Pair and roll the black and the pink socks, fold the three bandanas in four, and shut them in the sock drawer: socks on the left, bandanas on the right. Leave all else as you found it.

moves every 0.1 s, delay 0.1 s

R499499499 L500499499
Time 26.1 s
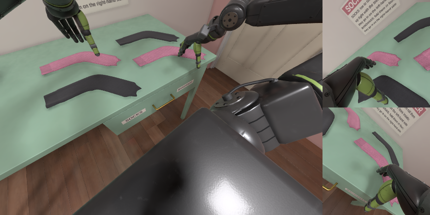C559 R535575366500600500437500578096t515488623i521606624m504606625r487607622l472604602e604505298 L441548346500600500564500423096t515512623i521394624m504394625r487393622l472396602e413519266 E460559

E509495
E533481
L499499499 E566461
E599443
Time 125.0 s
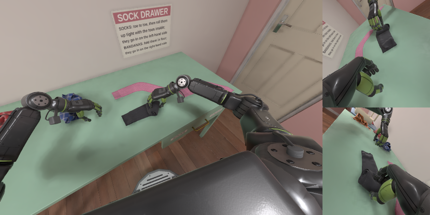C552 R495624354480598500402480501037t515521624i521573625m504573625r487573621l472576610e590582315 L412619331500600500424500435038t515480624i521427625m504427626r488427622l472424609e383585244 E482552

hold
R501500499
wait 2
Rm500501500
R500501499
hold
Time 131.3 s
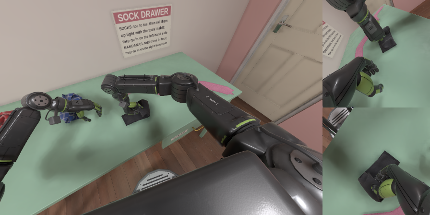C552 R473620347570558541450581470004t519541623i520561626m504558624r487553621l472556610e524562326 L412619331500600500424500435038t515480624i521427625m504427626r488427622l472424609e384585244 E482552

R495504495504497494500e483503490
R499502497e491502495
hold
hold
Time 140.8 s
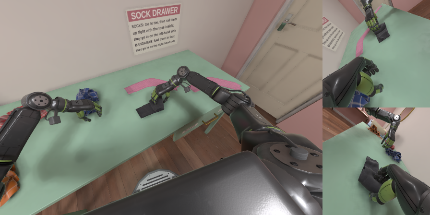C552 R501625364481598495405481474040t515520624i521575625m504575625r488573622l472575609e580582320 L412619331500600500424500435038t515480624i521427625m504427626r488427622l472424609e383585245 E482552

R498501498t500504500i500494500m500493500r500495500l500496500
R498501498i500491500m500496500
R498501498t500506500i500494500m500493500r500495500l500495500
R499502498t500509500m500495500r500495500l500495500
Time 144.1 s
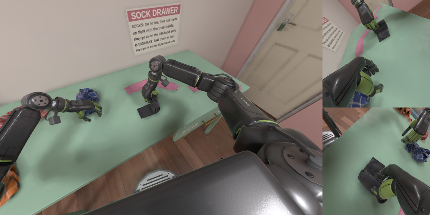C552 R492616359533593515415536461007t516538623i520560626m504558625r487554622l472555609e563569329 L412619331500600500424500435038t515480624i521427625m504427626r488427622l472424609e383585244 E482552

R491498492507495487500t503531485
R490499491507495487500i499479492m501490496r501498500
R491500491507495487500r501497500l500499500
R491501492508495487500
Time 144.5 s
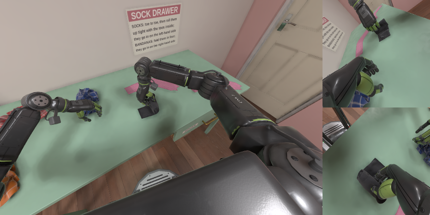C552 R489616356549583527427556460006t517537624i523559626m504557625r487554622l472554609e552565331 L412619331500600500424500435038t515480624i521427625m504427626r488427622l472424609e383585244 E482552

R491502492508494487500t502533484m500490495r500497499l500499500e473492499
R490504491508495487500e471492498
R490507490508496488500e471497496
R489509489508496488500m501490496l500499500
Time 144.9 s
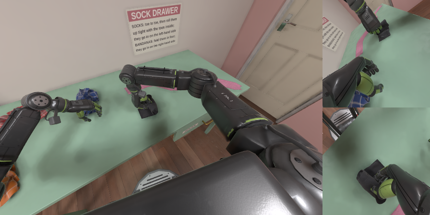C552 R485617353561568540443573463006t517537624i523559626m503556625r487553622l472553609e541562331 L412620331500600500424500435038t515480624i521427625m504427626r488427622l472424609e384585244 E482552

R489510490509496488500i496480492
R492509492508496490500r500498500
R495505494505498493500
R498502496503499496500t503533484i502478491m501490495r500498500
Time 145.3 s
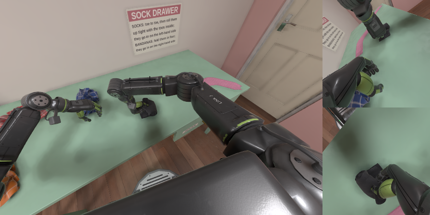C552 R481620350569552551458586469005t516538624i517559626m504556626r487552622l472552609e529563328 L412619331500600500424500435038t515480624i521427625m504427626r488427622l472424609e384585244 E482552

hold
hold
Rt500535483i491482492m500489495r501497499l500499500
Ri490484493
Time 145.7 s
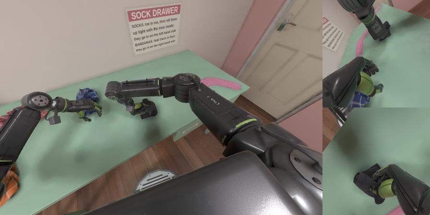C552 R480621350570549552461587471005t519536625i530555625m505556626r487552623l472552609e527563327 L412619331500600500424500435038t515480624i521427625m504427626r488427622l472424609e384585244 E482552

hold
Ri494480492
R500498499499500501500t502535483r500498499
R500497499t502534483
R501497499t500524490i496486494m501494497r500501499l500502500
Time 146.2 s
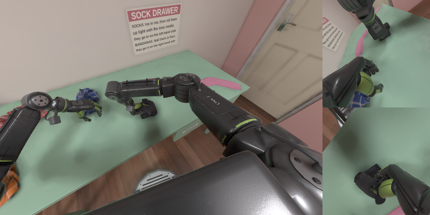C552 R480621350569550552460587470005t518537625i524558627m503555625r488550622l472551609e527563327 L412619331500600500424500435038t515480624i521427625m504427626r488427622l472424609e384585244 E482552

R502497500t498507497i497496497m501501499r500507500l500508500
R502496500t498497500i498502499m501505500r500507500l500511500
R502496500t498494500i498504499m500507500r500508499
R502497500t498494500i499504500m500506500r500508500l500507500
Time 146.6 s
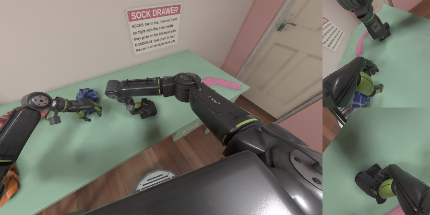C552 R480620350569550552460586470007t516536625i522559626m504557626r487554622l472556609e527563327 L412619331500600500424500435038t515480624i521427625m504427626r488427622l472424609e384585244 E482552

R502497500t499493499i499505499m500506499r500508500l501506500
R501496499t499496499
Rt500496500i500504500m500504500r500505500l500505500
R499497498499500501500t500498500
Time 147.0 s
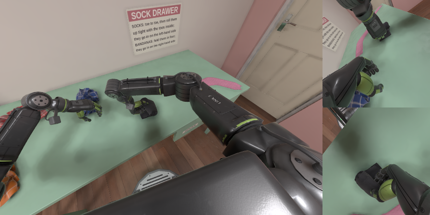C552 R480619350569550552460586470022t514528624i521565625m504565625r487564622l473566609e527562327 L412619331500600500424500435038t515480624i521427625m504427626r488427622l472424609e384585244 E482552

R497496496499500502500t501498500i500503500r500504500l500504500
R492495493499500502500m500501500r500502500
R490495490497500504500m500502500r500502500l500502500
R491492492495501507500t500499500
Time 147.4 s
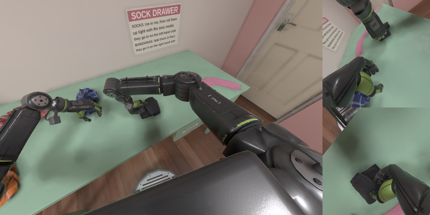C552 R479618349568552551458585469027t515526624i521568625m504568625r487568622l472570609e526562327 L412619331500600500424500435038t515480624i521427625m504427626r488427622l472424609e384585244 E482552

R495489495493502510500i500501500l500501500
R499486498491502512500
R502485499491502513500t500499500r500501500
R502485500491502513500
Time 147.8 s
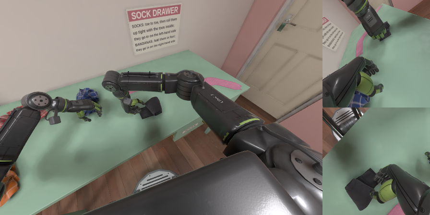C552 R475614346561566544446575461030t515525624i521569625m504569625r487570622l472572609e530562328 L412619331500600500424500435038t515480624i521427625m504427626r488427622l472424609e384585245 E482552

R502486500491502512500
R501489500493502509500
R501492500496501506500
hold
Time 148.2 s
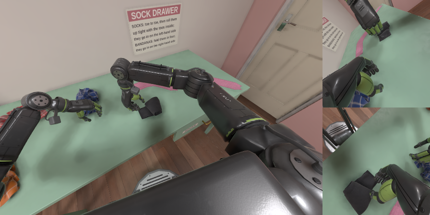C552 R474609346549581533433559455030t515524624i521569625m504569625r487571622l472572609e537562330 L412619331500600500424500435038t515480624i521427625m504427626r488427622l472424609e383585244 E482552

hold
hold
Rt508503501i501507501m500502501
Rt533519496i502524500m500518504r500508501l499502500
Rt549539482i504551490m500540502r498526502l496512499
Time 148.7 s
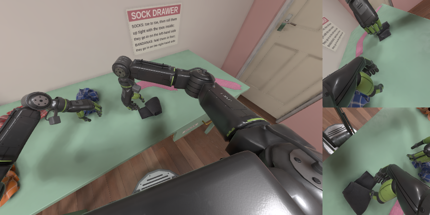C552 R474608346547582532432557454031t516524624i521571625m504570625r487571622l472572609e538562330 L412619331500600500424500435038t515480624i521427625m504427626r488427622l472424609e384585244 E482552

Rt544555465i504558479m500570485r496554491l491532492
Rt515560456i504548473m500564475r496563476l490541483
Rt491546464i502524481l493533482
Rt486525481i501510490m501515486r499521484l497518487
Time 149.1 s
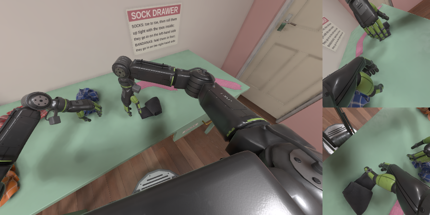C552 R474608346547582532432557454042t571578593i526632608m504637617r484622615l464601603e538562330 L412619331500600500424500435038t515480624i521427625m504427626r488427622l472424609e384585244 E482552

Ri500504496m501505494r499507493l499507493
Rt496503499l499505495
R503500501499501502500i500501499
R506501503497501504500l499503496
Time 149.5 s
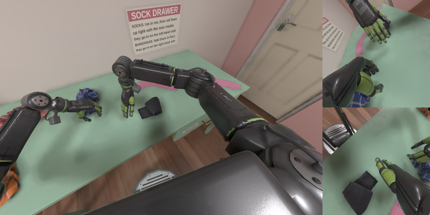C552 R474608346547582532432557454030t557603574i526643597m505653602r482644598l461620589e538562330 L412619331500600500424500435038t515480624i521427625m504427626r488427622l472424609e384585244 E482552

R511502505495501508500
R515504508493501512500l500500499
R517505510492501514500l500499501
R517506510491501514500l500499501
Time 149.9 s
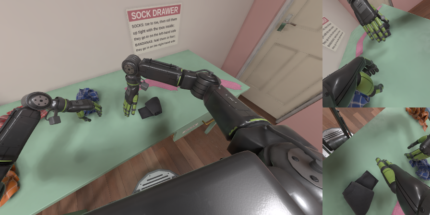C552 R477610348538589525425545452030t556604575i526643597m505653602r482645598l461621588e547565331 L412619331500600500424500435038t515480624i521427625m504427626r488427622l472424609e384585244 E482552

R516506510491502514500l499503496
R516506510492502514500
R517506510492501514500e524510495
R517507510491501514500
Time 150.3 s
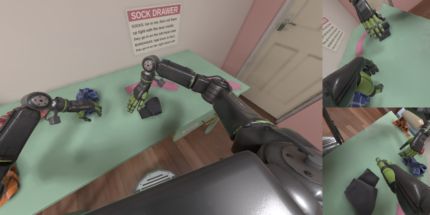C552 R483613352518598512417522449030t556604575i526643597m505653602r482645598l461620589e559572329 L412619331500600500424500435038t515480624i521427625m504427626r488427622l472424609e383585244 E482552

R517507510491502514500
R517507510491502513500
R516507510492501513500
R515508510492501514500
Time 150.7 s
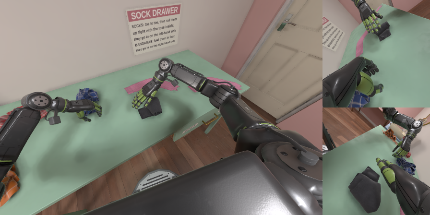C552 R489616356499600500414500449030t556604575i526643597m505653602r482645598l460621588e567577326 L412620331500600500424500435038t515480624i521427625m504427626r488427622l472424609e383585244 E482552

R516511511492502514500
R519514512492503514500
R520518513492504514500
R519520514493504513500
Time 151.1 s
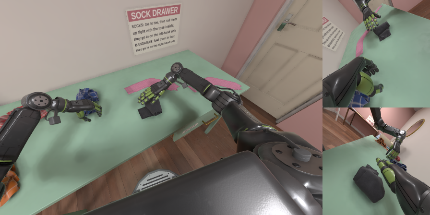C552 R496621361475596487416472454030t556604575i526643597m505653602r482645598l460621588e571583322 L412620331500600500424500435038t515480624i521427625m504427626r488427622l472424609e383585244 E482552

R515517511494503511500
R510511507496502508500
R505506504498502504500
hold
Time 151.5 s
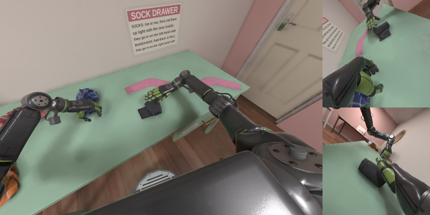C552 R502629366458589480420454461030t556604575i526643597m505653602r482645598l460621588e568586321 L412620331500600500424500435038t515480624i521427625m504427626r488427622l472424609e383585244 E482552

hold
hold
hold
R501498499
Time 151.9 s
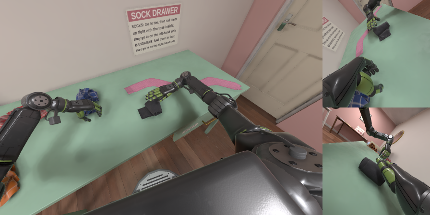C552 R502629366457588480420453463030t556604575i526643597m505653602r482645598l460621588e567587321 L412620331500600500424500435038t515480624i521427625m504427626r488427622l472424609e383585244 E482552

hold
hold
R500501498500499500500
R500504497
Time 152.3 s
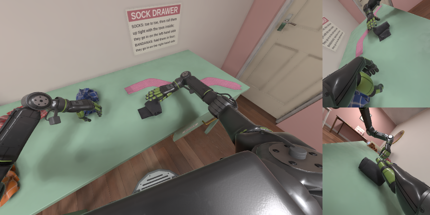C552 R502629366457588480420453462030t556604575i526643597m505653602r482645598l460621588e568587321 L412620331500600500424500435038t515480624i521427625m504427626r488427622l472424609e383585244 E482552

R501509496500498501500
R501513495499498502500
R499513493499498502500
R497512493499498501500
